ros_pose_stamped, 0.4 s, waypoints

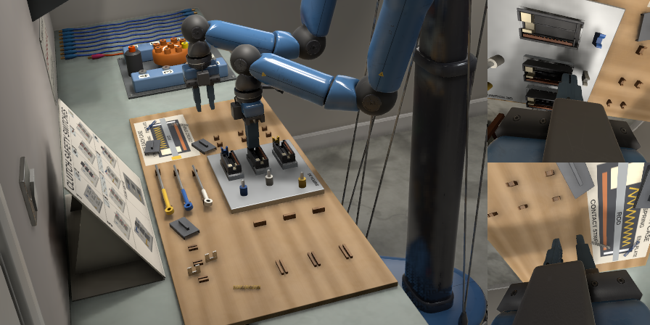R 478 -239 94, 0 0 -100, 100 -4 0, 27. L 404 -11 73, 0 2 -100, 0 -100 -2, 1. Base. Camera 754 1454 890, -19 -84 -50, -96 26 -8
right_pose: {position: {x: 0.4780, y: -0.2392, z: 0.0937}, orientation: {x: -0.719, y: -0.695, z: 0.000, w: 0.002}}
right_gripper: {position: 0.0271}
left_pose: {position: {x: 0.4037, y: -0.0110, z: 0.0734}, orientation: {x: -1.000, y: 0.003, z: -0.001, w: 0.008}}
left_gripper: {position: 0.0014}
base: {forward: 0.0000, left: 0.0000, turn_left: 0.000}

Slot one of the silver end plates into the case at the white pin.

right_pose: {position: {x: 0.4780, y: -0.2392, z: 0.0937}, orientation: {x: -0.719, y: -0.695, z: 0.001, w: 0.002}}
left_pose: {position: {x: 0.4034, y: -0.0113, z: 0.0733}, orientation: {x: -1.000, y: 0.003, z: -0.002, w: 0.009}}
left_gripper: {position: 0.0124}
base: {forward: 0.0001, left: 0.0001, turn_left: 0.000}
